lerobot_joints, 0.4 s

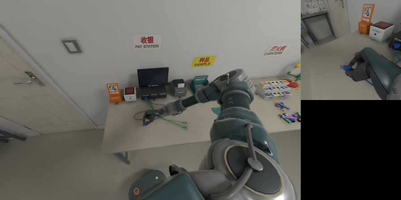R joints 77 61 -133 97 -142 -18 -99, 429 -157 883, -21 64 -74, 95 33 1, 1, tips 16 36 124, 16 58 125, 7 45 63, -10 43 56, -22 42 51. Torso joints 825. Base. Head -27 51. Camera 121 -42 1541, 56 -28 -78, -45 -89 0
{"j1.pos": 77.5, "j2.pos": 60.7, "j3.pos": -133.0, "j4.pos": 97.3, "j5.pos": -142.5, "j6.pos": -17.7, "j7.pos": -99.4, "grip.pos": 1, "thumb_x.pos": 16.1, "thumb_y.pos": 35.7, "thumb_z.pos": 124.4, "index_x.pos": 15.7, "index_y.pos": 58.3, "index_z.pos": 125.4, "middle_x.pos": 6.6, "middle_y.pos": 45.4, "middle_z.pos": 63.3, "ring_x.pos": -9.8, "ring_y.pos": 42.8, "ring_z.pos": 56.2, "little_x.pos": -22.1, "little_y.pos": 41.7, "little_z.pos": 50.7, "t1.pos": 824.8, "forward.pos": 0.0, "left.pos": 0.0, "turn_left.pos": 0.0, "pan.pos": -27.0, "tilt.pos": 50.7}

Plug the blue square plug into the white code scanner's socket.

{"j1.pos": 77.4, "j2.pos": 60.7, "j3.pos": -132.7, "j4.pos": 97.7, "j5.pos": -142.4, "j6.pos": -17.2, "j7.pos": -99.6, "grip.pos": 0, "thumb_x.pos": 16.9, "thumb_y.pos": 45.7, "thumb_z.pos": 121.4, "index_x.pos": 16.9, "index_y.pos": 48.8, "index_z.pos": 122.2, "middle_x.pos": 6.6, "middle_y.pos": 45.5, "middle_z.pos": 63.3, "ring_x.pos": -9.9, "ring_y.pos": 42.2, "ring_z.pos": 56.7, "little_x.pos": -21.6, "little_y.pos": 41.9, "little_z.pos": 51.4, "t1.pos": 824.8, "forward.pos": 1.1, "left.pos": -32.3, "turn_left.pos": 0.0, "pan.pos": -27.0, "tilt.pos": 50.7}
